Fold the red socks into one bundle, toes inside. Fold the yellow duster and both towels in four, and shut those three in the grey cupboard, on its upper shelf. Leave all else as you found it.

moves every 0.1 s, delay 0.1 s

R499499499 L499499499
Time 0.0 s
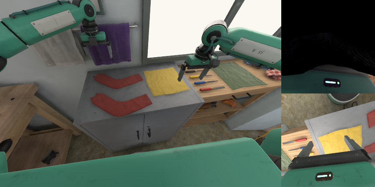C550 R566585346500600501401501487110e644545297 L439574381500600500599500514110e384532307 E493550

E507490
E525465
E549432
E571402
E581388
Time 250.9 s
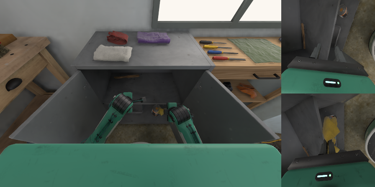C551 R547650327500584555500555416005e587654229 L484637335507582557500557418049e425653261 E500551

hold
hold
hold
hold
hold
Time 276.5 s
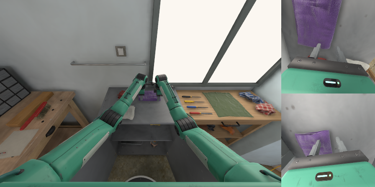C542 R539655406500600507501507400054e561620312 L501655406500600509500509400052e461608316 E500542

hold
hold
R499506501501501499500 L498506499
R499512503502501499500 L498513499501500500500
R498514503503500500500 L498516499
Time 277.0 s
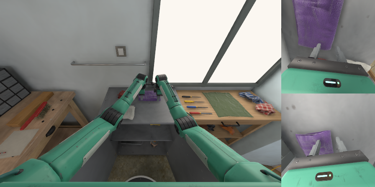C542 R539656407500600508500508400054e561619313 L501656407499600509500509400052e462607317 E500542

R498513501 L498516499501500500500
R499514499 L499515499
R500513499501500500500 L499514498
R500507499 L499508498
R500504498
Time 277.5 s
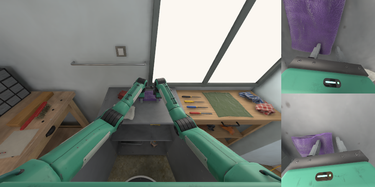C542 R539664409500599511500511401053e560621312 L500665407499599510500510401052e462609316 E500542

hold
hold
R500503498499500500493 L499502498500500500495
hold
hold
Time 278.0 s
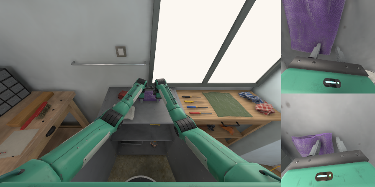C542 R539664409500599512500512401054e561622312 L500665408499599512500512401047e462610316 E500542

hold
R500504497498500500494 L499502498499500500493
hold
R500504497498500500497 L499502497
R500504497499500500493 L499502497499500500494
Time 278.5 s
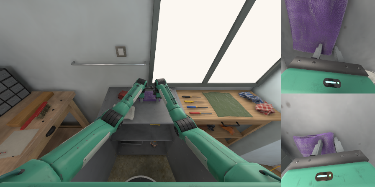C542 R539664409500599512500512401041e561622312 L501665408499599512500512401040e462610316 E500542

hold
R500504497498500500493 L499502497499500500493
hold
R500504496
R500504496499500500493 L499502497499500500494
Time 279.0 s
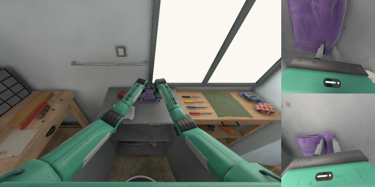C542 R539664409500599512500512401029e561622312 L501665408500599512500512401028e462610316 E500542

hold
hold
R500504497498500499493 L499503497499500500493
hold
R500505497498500500493 L498503497499500500493
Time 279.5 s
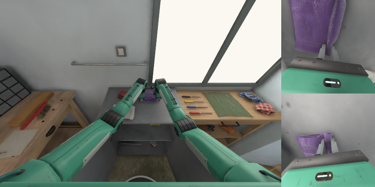C542 R539664409500599512500512401019e561622312 L501665407500599512500512401018e462610316 E500542

R500504497
R500505496499500500494 L498503496499500500494
R500505496
L499504496
R501505496
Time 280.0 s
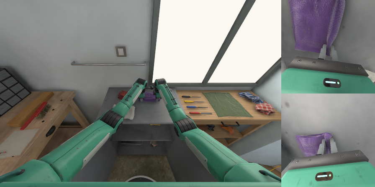C542 R539663408500599512500512401015e561622312 L501665407500599512500512401014e461611316 E500542

R501505496499500500494 L499503497499500501495
R500505497499500500504
R500505498499500500504 L498503497499500500500
hold
hold
